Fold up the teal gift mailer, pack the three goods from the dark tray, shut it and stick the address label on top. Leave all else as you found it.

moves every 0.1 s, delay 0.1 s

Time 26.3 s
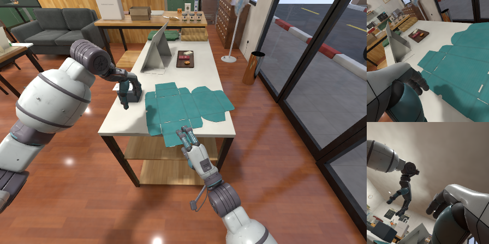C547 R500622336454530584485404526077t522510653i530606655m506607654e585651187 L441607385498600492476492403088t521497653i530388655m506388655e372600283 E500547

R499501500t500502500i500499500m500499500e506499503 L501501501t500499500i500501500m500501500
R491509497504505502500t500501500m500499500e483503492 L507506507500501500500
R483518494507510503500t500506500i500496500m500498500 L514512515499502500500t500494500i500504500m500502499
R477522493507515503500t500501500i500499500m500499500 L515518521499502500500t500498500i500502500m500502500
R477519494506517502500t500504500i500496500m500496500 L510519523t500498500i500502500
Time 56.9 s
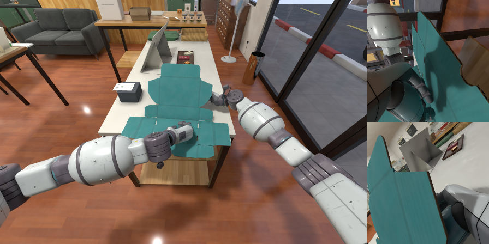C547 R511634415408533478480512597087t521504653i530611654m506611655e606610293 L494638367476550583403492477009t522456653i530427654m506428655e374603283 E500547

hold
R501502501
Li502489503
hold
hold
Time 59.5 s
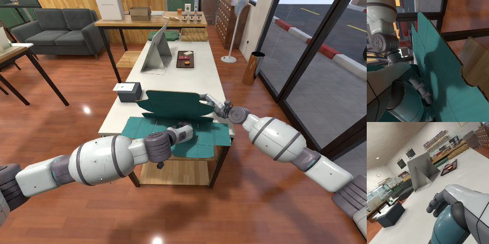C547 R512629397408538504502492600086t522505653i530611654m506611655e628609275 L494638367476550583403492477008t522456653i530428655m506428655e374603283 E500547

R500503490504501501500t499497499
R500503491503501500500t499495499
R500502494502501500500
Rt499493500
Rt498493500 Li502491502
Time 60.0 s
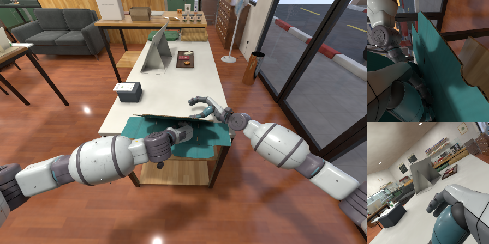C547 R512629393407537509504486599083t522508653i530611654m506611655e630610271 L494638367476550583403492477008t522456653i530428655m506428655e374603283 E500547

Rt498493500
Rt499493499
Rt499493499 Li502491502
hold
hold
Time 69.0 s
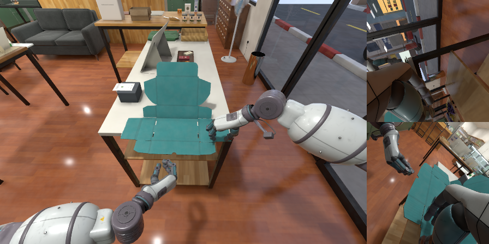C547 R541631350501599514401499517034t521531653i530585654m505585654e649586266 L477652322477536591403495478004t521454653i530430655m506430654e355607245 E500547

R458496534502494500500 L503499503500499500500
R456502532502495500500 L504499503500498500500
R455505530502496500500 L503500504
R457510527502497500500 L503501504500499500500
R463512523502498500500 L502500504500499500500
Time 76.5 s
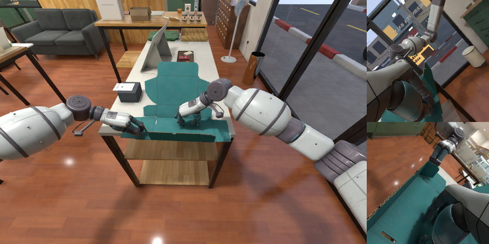C547 R507637376499598518400498504034t521531653i530585654m505585654e618597296 L447636359546588510411545511000t521449653i531434655m506436654e348580266 E500547

Rt501495501 L538495510481500505500e525499539
Rt501494501 L536495499483502507500e520494533
Ri501507502 L534497489485502508500e515493525
L529501482488501508500e510495516
L521504481491501506500e505496508
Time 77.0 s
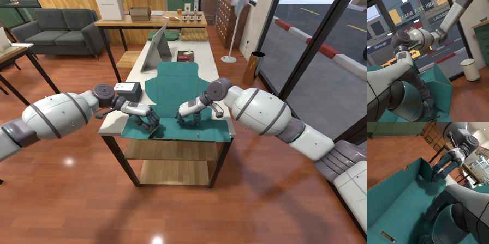C547 R507636376499598518400498504034t521531653i530585654m505585654e617596296 L465634361538590481408539498000t521449653i530435655m506436654e360580284 E500547

L508496489
L493480504503500498500
Ri501508501 L480467513509499496500
Rt500494501 L474464513512499497500
L471469513512499498500e482483485
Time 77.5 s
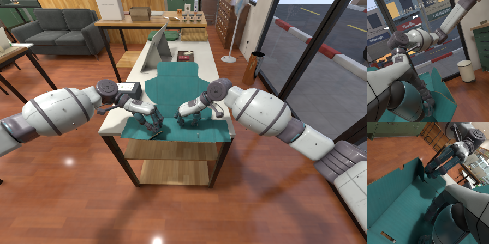C547 R507637376499598518400498504034t522531653i530585655m505585654e617597296 L467627358536591480407536498000t521449653i531434655m506436654e358577284 E500547

L470478518510497498500
L468489527506493496500
L468501536503490495500
L468508543501489494500e503507500
L468511546500488494500e506508504
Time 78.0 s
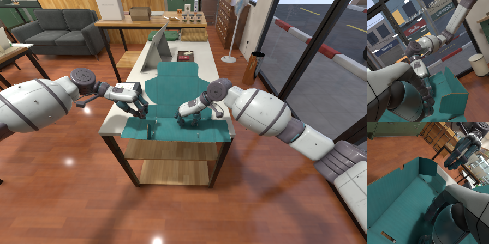C547 R507637376499598518400498504034t521531653i530585655m505585654e618597296 L451617370542591497409542495000t521449653i531434655m506436654e352573278 E500547

L472512547499487494500e509509508
Rt500493500 L479516548497485495500e512509512
Ri500508501 L488520548495484497500
L497525546493484498500
Ri500508502 L507528536494487499500
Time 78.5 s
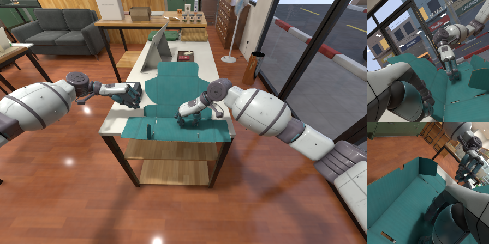C547 R507637376499598518400498504036t521529653i530585654m505585654e618597296 L439624394550587504417549472000t521449653i531434655m506436654e358578283 E500547

Rt501500500i500502501m500499500 L515529519496491501500
Rt501506500i500497500m500498500 L520524503498495502500
Rt501510499i500495499m500497499 L521518493499498501500e500504497
Rt502511499i500494499 L513509483501502500500
Rt502508499 L501500471504506499500
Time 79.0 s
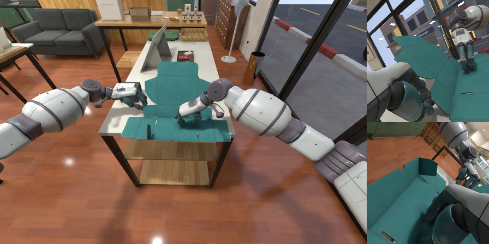C547 R507637376499598518400498504034t520530653i529585654m505583654e618597296 L446636401549587504422546458000t521449653i531434655m506436654e364583288 E500547

Rt501503500i500497500m500501501 L497497463506511499500
Rt501500500i500498500 L501498464507514500500e488501485
Rt501499500i501499500m500502500 L509501471507517501500e496500495
Ri501500500 L516503476507518503500e503500504
Rt501498500 L525503482507518504500e508501510
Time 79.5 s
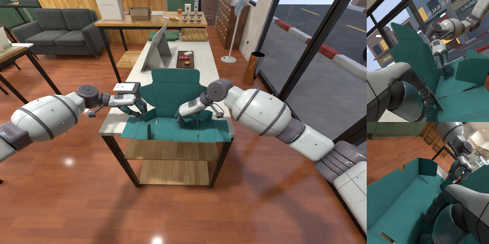C547 R507637376498598518400498504029t520535652i529584654m505584654e618597296 L447635385550587504416550479000t521449653i531434655m506436654e358583280 E500547

L532501487508517505500e512500515
Rt501497501i500501501 L536500494510513507500e512499516
L539497502514507508500e510497514
Rt501498501i500501501 L535498509514503507500e508497512
L527500513512501505500e509498511
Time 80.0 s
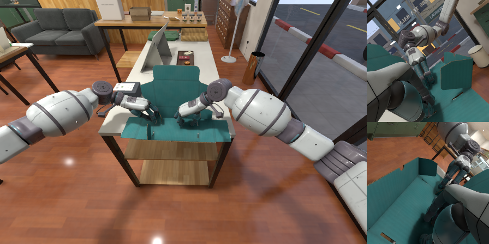C547 R507637376498598518400497504029t521534652i529584654m505584654e618597296 L461635379543590507410543507000t521449653i531434655m506436653e363583285 E500547

Rt501497501 L520503515509500504500i500503499
Rm500501501 L515504516507499503500
L505497508502499501500
L491480497496500498500
L479466490491500497500
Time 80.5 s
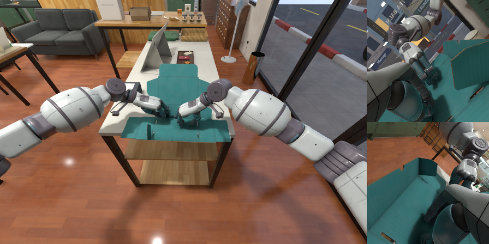C547 R507637376498598518400497504029t521535652i529584654m505585654e618597296 L473635386536591522407533515000t521449653i531434655m506436653e367583290 E500547

L473462491488500499500e486478497
L474467496487500500500e490478501
L479475501489501500500e496483504
L486485502492501500500
L493493502
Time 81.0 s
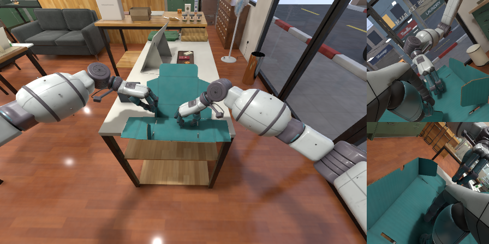C547 R507637376498598518400497504030t520535653i529584654m505586655e618597296 L461618381538592506408537508000t521449653i531434655m506436654e361574289 E500547

hold
hold
hold
hold
L484504494499493495500
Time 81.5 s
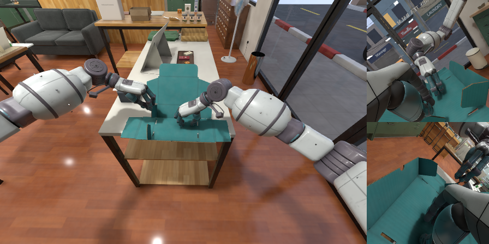C547 R507637376498598518400497504030t521535653i529584654m505586655e618597296 L459616381538592503408538507000t521449653i531434655m506436654e361573290 E500547

L469508485498487490500t501498499i499502499
L458512480498484488500t500503500i500498500m500497501
L460511480498485487500e468505446
L465513479499485486500t500507500i500494500m500494500e472504447
L471514478500485485500t501503500i499497500m500497500e476505447
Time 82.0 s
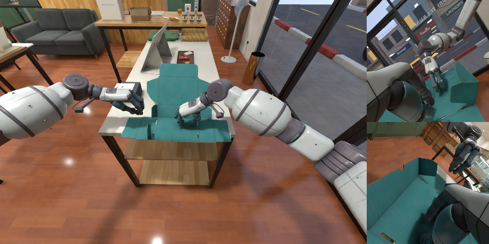C547 R507637376498598518400498504030t520534653i529583654m505586655e618597296 L446619374550586509415551488000t521451653i531433655m506434654e349576271 E500547

L475516477501486485500t501505500i499495500m500495500
L477515478502487485500t501502500i500498500m500497500e484505454
L483513483502490488500t500505500i500495500m500495500e489502465
L489510488502493492500t500507500i500493500m500493500e494505475
L492508492501494493500t500510500i500490500m500490500e499514477
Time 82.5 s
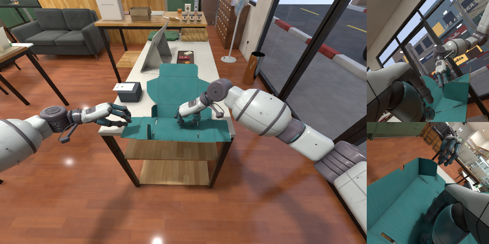C547 R507637376498598518400498504030t520535653i529584654m505586655e618597296 L433624364565572524434570471009t521457653i530427654m506427654e339578247 E500547

L493509491501494493500e503523475
L492508491501494493500t500501500i500499500m500499500e505526473
L491510489501495493500t500502500i500499500m500498500e508530471
L490512488502495492500t500504500i500497500m500496500e511534469
L490513487503495492500e514536468
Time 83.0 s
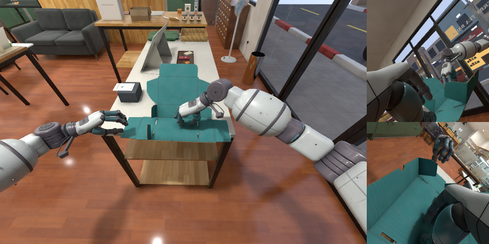C547 R507637376498598518400497504030t521535653i529584654m505586655e618597296 L429627359570563533446577467025t521465653i530419654m506419654e340588234 E500547

L490518485505497491500e521544469
L490528480509502488500e535558472
L491537478511506487500e547567479
L493540479512507487500e554565488
L497539485510506488500e554557497
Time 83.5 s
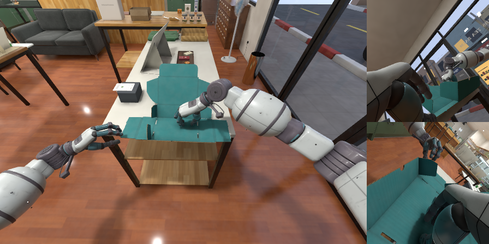C547 R507637376498598518400497504030t520535653i529584654m505586655e618597296 L424637349580544540462590477034t521469653i530415654m506414654e354614219 E500547

L502536495506503491500e553548505
L506535502503502493500e552542511
L508534505503501493500e551536516
L508528514502501494500e547529524
L508513529e541520536
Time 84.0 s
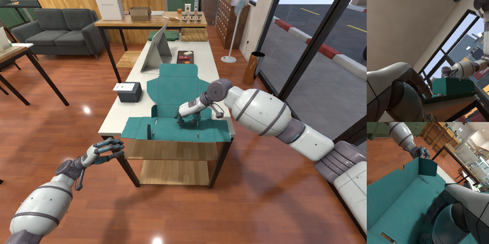C547 R507637376498598518400497504030t520535653i529584654m505586655e618597296 L424655345588525541477597490034t521469653i530415654m506414654e382638220 E500547

L507495532500501501500t500504500i500495500m500496500e525510531
L504479520498501504500t500506500i500494500m500495500
L501467508497500506500m500494500
L502460506496501509500
L506460509496503510500m500497501e471483501
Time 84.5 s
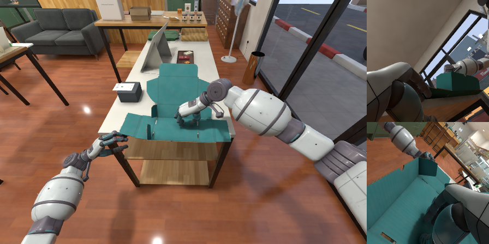C547 R507637376498598517400498504030t521535653i529584654m505586655e618597296 L426651354588526540476596489044t521474653i530410654m506410654e390642229 E500547

L509461510496506511500
L511464508495508512500
L512466508495510514500
L514471509495512515500
L515475511496513515500
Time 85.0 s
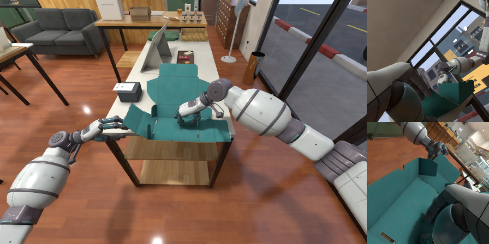C547 R507637376498598518400498504030t521535653i529584654m505586655e618597296 L431632358584547527455588486046t521475653i530409654m506408655e375631234 E500547

L516479512497512515500m499499500e481470537
L517481512499511516500e485471537
L519483513502510516500m499500500e491475537
L522486514505510516500
L525488515507509517500
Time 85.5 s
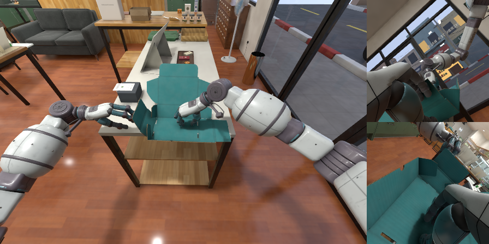C547 R507637376498598518400498504030t521535653i529584654m505586655e618597296 L438623362573568510432573494046t521475653i530409654m505408655e366617253 E500547

L527488515509507517500m501500500
L524490512508505514500
L517493508505503509500
L509497505503501505500
hold
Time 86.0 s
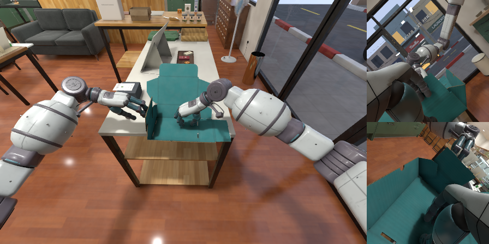C547 R507637376498598518400497504030t521535653i529584654m505586655e617597296 L450617368552585511415551513046t521475653i530409654m506409655e368610268 E500547

L500500502
hold
hold
hold
L513502502500500502500
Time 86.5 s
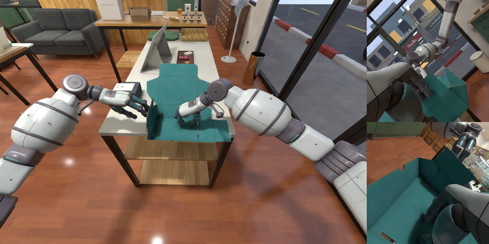C547 R507637376498598518400498504030t521535653i529584654m505586655e618597296 L450616369551585512414549514046t521475653i530409654m506409655e368609269 E500547

L526503503500500503500
L533506502500500503500
L531509501e509504506
L528514500500499502500
L524518500500499503500
